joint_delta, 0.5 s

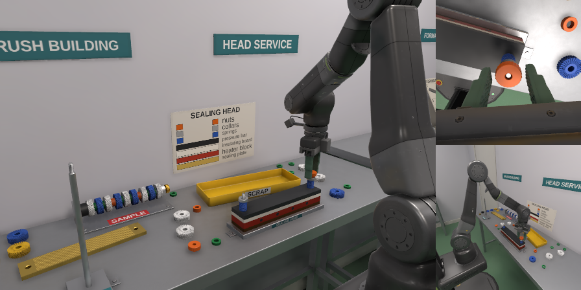R joints 14 29 97 0 54 -34, 458 -166 897, 0 0 -100, 36 -93 0, 43. Torso joints 391. Base. Camera -174 582 1283, 80 -51 -30, -54 -84 0

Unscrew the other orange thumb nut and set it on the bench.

R522496506505498477501 B500500500
